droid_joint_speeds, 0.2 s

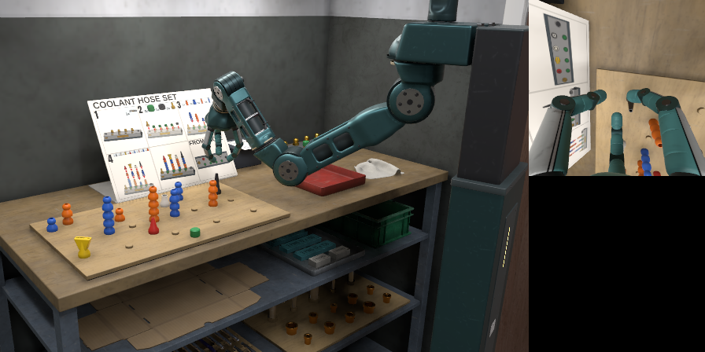R joints -17 49 96 -42 -106 -150, 605 63 116, 14 -12 -98, -76 63 -18, 37, tips 0 -27 153, 23 13 152, -24 14 153. Torso joints 558. Base. Camera -364 1250 548, 54 -78 -31, -82 -57 2

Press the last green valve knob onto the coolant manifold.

[-0.51, -0.06, 0.16, -0.22, -0.15, 0.04, 0.75, 0.000, 0.000, 0.000, 0.000, 0.000, 0.000, 0.000, 0.000, 0.000, 0.000, 0.000, 0.000, 0.00]
